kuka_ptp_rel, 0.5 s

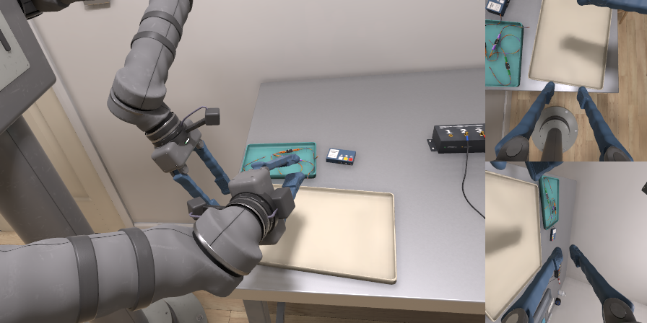R joints 85 46 -115 84 3 36 126, 633 -102 140, 31 90 -31, -21 38 90, 16. L joints 93 5 -114 104 -144 80 78, 492 -79 58, 42 -8 -91, -18 -98 0, 50. Camera 663 -581 548, -18 77 -61, 98 10 -15

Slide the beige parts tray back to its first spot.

L: PTP_REL {A1 7.23, A2 1.79, A3 5.54, A4 3.36, A5 6.94, A6 4.44, A7 -4.32}
